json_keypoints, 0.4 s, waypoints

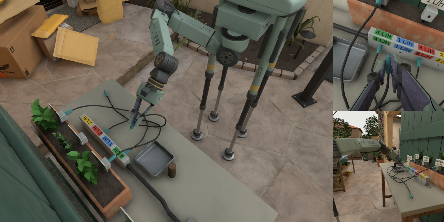R 771 -105 971, 75 -3 -67, 13 -97 20, 11. Base. Camera 1126 325 1709, -49 -38 -78, -61 79 0
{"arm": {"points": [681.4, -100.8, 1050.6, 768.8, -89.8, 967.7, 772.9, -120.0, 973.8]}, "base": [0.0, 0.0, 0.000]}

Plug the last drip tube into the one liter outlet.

{"arm": {"points": [719.2, -113.6, 995.7, 806.0, -127.5, 913.5, 803.9, -147.1, 917.0]}, "base": [0.2, 0.0, 0.000]}
